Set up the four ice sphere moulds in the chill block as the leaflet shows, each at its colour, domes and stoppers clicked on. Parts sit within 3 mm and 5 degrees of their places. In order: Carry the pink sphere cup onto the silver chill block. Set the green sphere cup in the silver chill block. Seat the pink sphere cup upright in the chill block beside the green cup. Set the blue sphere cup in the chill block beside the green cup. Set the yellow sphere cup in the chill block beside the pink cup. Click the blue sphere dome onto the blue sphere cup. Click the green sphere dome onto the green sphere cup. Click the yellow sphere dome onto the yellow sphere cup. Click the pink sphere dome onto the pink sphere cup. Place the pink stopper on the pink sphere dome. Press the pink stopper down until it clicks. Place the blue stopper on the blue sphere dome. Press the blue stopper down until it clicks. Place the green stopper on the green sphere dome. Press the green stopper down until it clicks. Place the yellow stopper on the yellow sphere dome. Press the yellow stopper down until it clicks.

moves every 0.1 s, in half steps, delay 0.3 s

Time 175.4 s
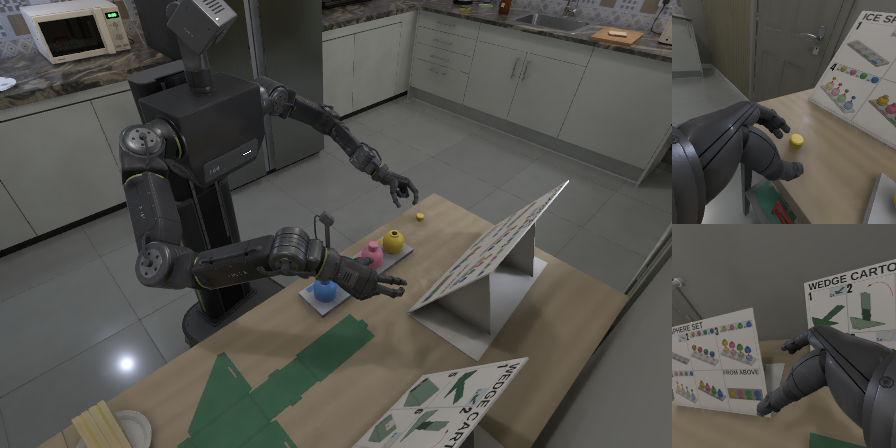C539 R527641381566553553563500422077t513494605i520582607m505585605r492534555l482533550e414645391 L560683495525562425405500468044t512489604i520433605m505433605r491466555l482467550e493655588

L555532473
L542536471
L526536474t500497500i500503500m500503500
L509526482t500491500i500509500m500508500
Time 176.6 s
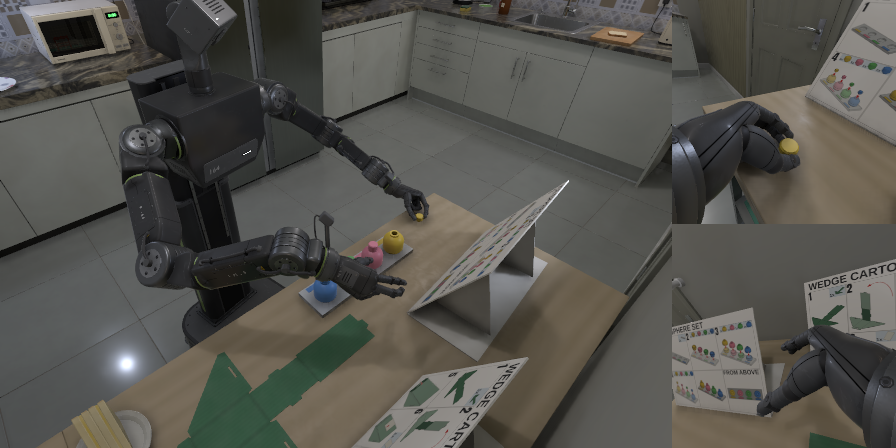C539 R527640381566553553563500422077t513494605i520582607m505585605r492534555l482533550e414645391 L570691489526561425405500468022t513480605i520445606m505444606r491466555l482467550e495663578

L469420454500522500500t500487497i499507499m500507498r500500498l501500498
L453420428500530500500r500500498
L442426412500534500500i499507498r500500498l500500498
L437434405500536500500
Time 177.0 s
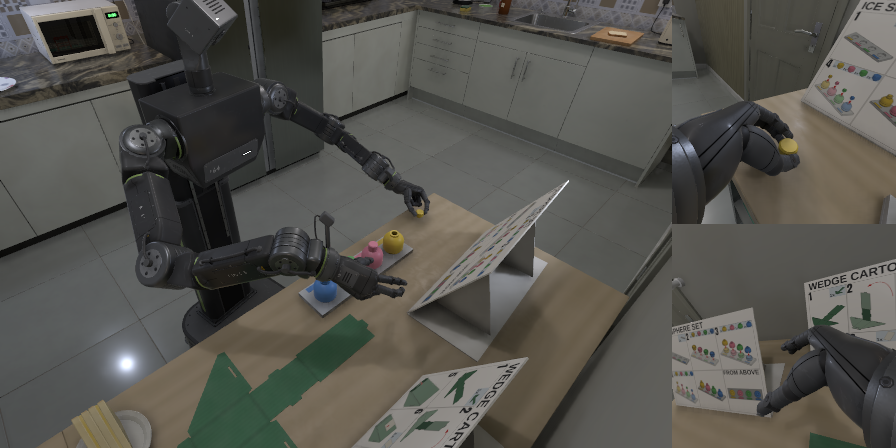C539 R527640381566553553563500422077t513494605i520582607m505585605r492534555l482533550e414645391 L568683486522562424404500472020t513478604i520446605m506445605r491466553l482467548e499659579

L434442403500536500500r500500498l500500498e536494456
L442452416500532500500
L453462432500526500500
L469476458t502487497r500499498l500499498
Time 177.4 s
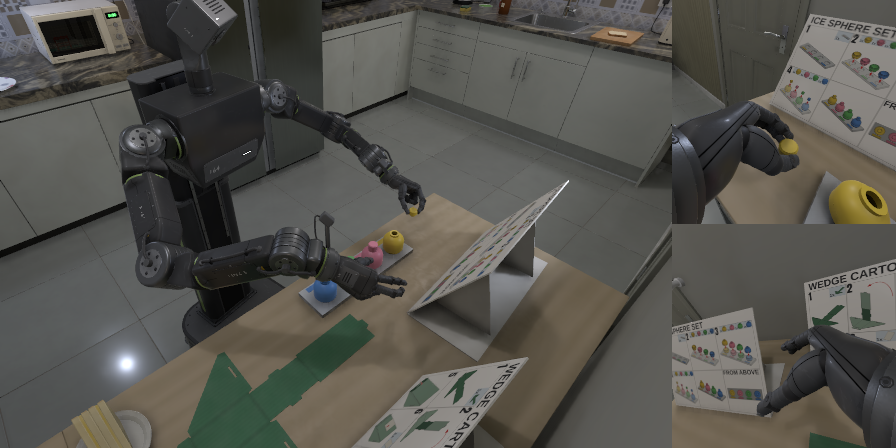C539 R527641381566553553563500422077t513494605i520582607m505585605r492534555l482533550e414645391 L558672471507562422400500491020t512479604i520447605m506445606r492466551l482467546e504657573

L483486478
hold
L496496499498502500500
L498498500i499506499m499506498r500499499l500499499
